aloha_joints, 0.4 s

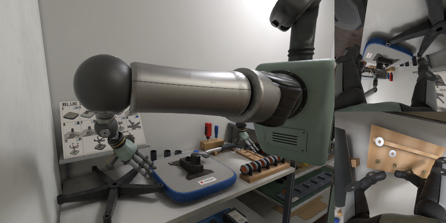R joints 86 67 -120 69 -63 3 -80, 449 -627 47, -8 -13 -99, -99 10 7, 16, tips 0 -18 129, 23 99 132, 0 16 131, -23 102 129. L joints 110 67 -122 101 -51 29 -42, 523 289 223, 7 -54 -84, 99 13 0, 126, tips 0 76 145, 23 -74 147, 0 -74 147, -23 -74 147. Torso joints 628. Base. Camera -57 690 568, 69 -70 -17, -71 -70 -2
[1.911, 1.169, -2.128, 1.771, -0.890, 0.502, -0.736, 1.00, 0.000, 0.076, 0.145, 0.023, -0.074, 0.147, 0.000, -0.074, 0.147, -0.023, -0.074, 0.147, 1.507, 1.170, -2.099, 1.197, -1.096, 0.057, -1.401, 0.13, 0.000, -0.018, 0.129, 0.023, 0.099, 0.132, 0.000, 0.016, 0.131, -0.023, 0.102, 0.129, 0.628, 0.000, 0.000, 0.000]

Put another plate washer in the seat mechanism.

[1.916, 1.170, -2.127, 1.772, -0.896, 0.505, -0.734, 1.00, 0.000, 0.076, 0.145, 0.023, -0.074, 0.147, 0.000, -0.074, 0.147, -0.023, -0.074, 0.147, 1.516, 1.176, -2.174, 1.118, -1.045, 0.110, -1.336, 0.13, 0.000, -0.018, 0.129, 0.023, 0.104, 0.128, 0.000, 0.015, 0.131, -0.023, 0.102, 0.129, 0.626, 0.000, 0.000, 0.000]
